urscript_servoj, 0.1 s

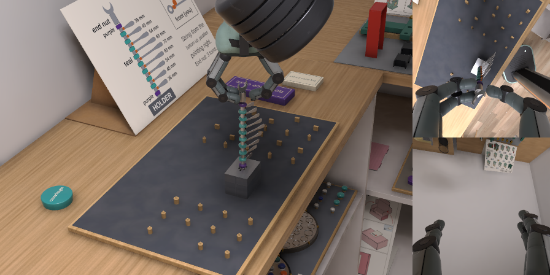R joints 103 138 133 -57 105 129, 102 -430 1647, 79 -46 -39, 52 85 5, 126, tips 0 -75 146, 12 74 147, -12 74 147. L joints -25 52 120 46 -85 88, 309 388 1011, 0 0 -100, -42 -91 0, 14, tips 0 16 129, 12 -15 131, -12 -15 130. Torso joints 938. Base. Camera -568 797 1537, 80 -30 -53, -38 -92 -5
servoj([1.7934, 2.4135, 2.3253, -0.9861, 1.8401, 2.2533]) # right
rq_move(0) # right
set_thumb([0.000, -0.075, 0.146]) # right
set_index([0.012, 0.074, 0.147]) # right
set_middle([-0.012, 0.074, 0.147]) # right
servoj([-0.4379, 0.9080, 2.0897, 0.7959, -1.4791, 1.5424]) # left
rq_move(226) # left
set_thumb([0.000, 0.016, 0.129]) # left
set_index([0.012, -0.015, 0.131]) # left
set_middle([-0.012, -0.015, 0.130]) # left
set_torso([0.938])
set_base([0.000, 0.000, 0.0000])

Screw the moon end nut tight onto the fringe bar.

servoj([1.7934, 2.4122, 2.3254, -0.9866, 1.8409, 2.2543]) # right
servoj([-0.4281, 0.8974, 2.0860, 0.7927, -1.4902, 1.9140]) # left
rq_move(227) # left
set_thumb([0.000, 0.016, 0.130]) # left
set_middle([-0.012, -0.015, 0.131]) # left
